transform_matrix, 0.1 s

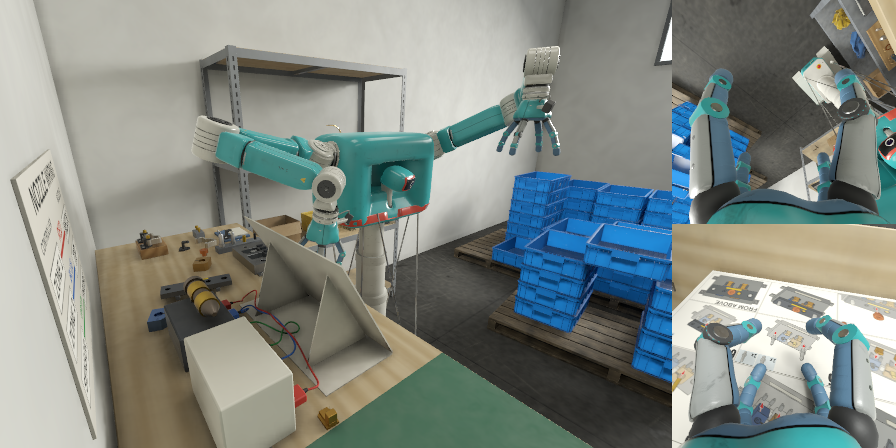R 255 -408 168, -21 -3 -98, 80 -57 -16, 66, tips 0 -40 123, 39 0 123, 0 39 123, -40 0 123. L 466 130 433, 0 0 -100, 0 -100 0, 126, tips 0 73 123, 73 0 123, 0 -73 123, -73 0 123. Base. Camera 886 -806 510, -77 55 -30, 58 81 -1
right matrix: 0.556 0.804 -0.208 0.255 0.819 -0.573 -0.025 -0.408 -0.140 -0.157 -0.978 0.168; gripper: 0.066; thumb: 0.000 -0.040 0.123; index: 0.039 0.000 0.123; middle: 0.000 0.039 0.123; ring: -0.040 0.000 0.123
left matrix: 1.000 0.001 0.004 0.466 0.001 -1.000 -0.002 0.130 0.004 0.002 -1.000 0.433; gripper: 0.126; thumb: 0.000 0.073 0.123; index: 0.073 0.000 0.123; middle: 0.000 -0.073 0.123; ring: -0.073 0.000 0.123
base: 0.000 0.000 0.000

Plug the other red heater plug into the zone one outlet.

right matrix: 0.555 0.805 -0.208 0.261 0.820 -0.572 -0.025 -0.390 -0.139 -0.157 -0.978 0.179; gripper: 0.069; thumb: 0.000 -0.044 0.123; index: 0.044 0.000 0.123; middle: 0.000 0.044 0.123; ring: -0.045 0.000 0.123
left matrix: 1.000 0.001 0.003 0.466 0.001 -1.000 -0.002 0.130 0.003 0.002 -1.000 0.433
